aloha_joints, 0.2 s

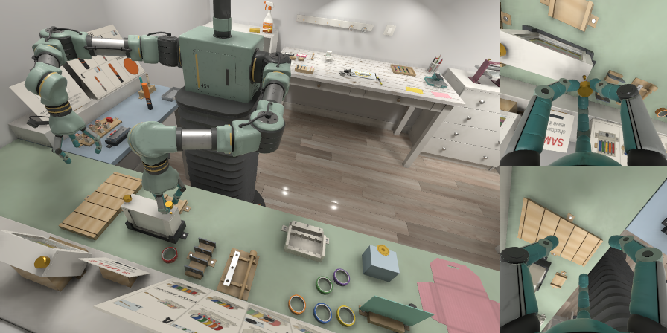R joints 101 61 -103 106 -119 101 14, 473 -350 190, 4 -1 -100, -100 1 -4, 85, tips 0 -51 147, 44 25 147, -43 25 146. L joints 86 13 -85 77 -133 114 167, 558 34 169, 0 0 -100, -78 62 0, 19, tips 0 19 147, 13 -8 146, -15 -10 147. Torso joints 413. Base. Camera 911 359 742, -71 -17 -68, -29 95 6
[1.501, 0.227, -1.480, 1.341, -2.316, 1.994, 2.921, 0.14, 0.000, 0.019, 0.147, 0.013, -0.008, 0.146, -0.015, -0.010, 0.147, 1.763, 1.061, -1.800, 1.858, -2.078, 1.761, 0.249, 0.60, 0.000, -0.051, 0.147, 0.044, 0.025, 0.147, -0.043, 0.025, 0.146, 0.413, 0.000, 0.000, 0.000]

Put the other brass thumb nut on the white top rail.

[1.494, 0.226, -1.481, 1.340, -2.320, 1.987, 2.922, 0.03, 0.000, 0.009, 0.142, 0.003, -0.003, 0.141, -0.002, 0.000, 0.139, 1.763, 1.062, -1.800, 1.857, -2.077, 1.761, 0.248, 0.60, 0.000, -0.051, 0.147, 0.044, 0.025, 0.147, -0.043, 0.025, 0.146, 0.413, 0.000, 0.000, 0.000]
